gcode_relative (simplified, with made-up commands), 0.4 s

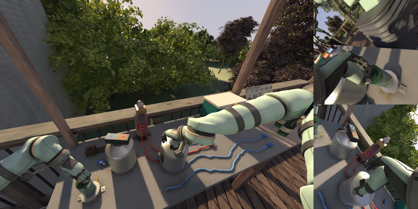R 379 -142 272, 0 0 -100, 93 36 0, 63, tips 12 1 104, 20 77 105, 5 77 106. L 385 246 154, -2 1 -100, 35 94 0, 22, tips 12 -21 104, 20 -56 105, 5 -56 105. Base. Camera 112 -19 666, 83 -19 -53, -21 -98 1

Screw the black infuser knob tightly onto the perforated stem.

T2 G91 G1 X-0.3 Y-0.2 Z0.2 A0.2 B-0.1 C-45.9 S7.3
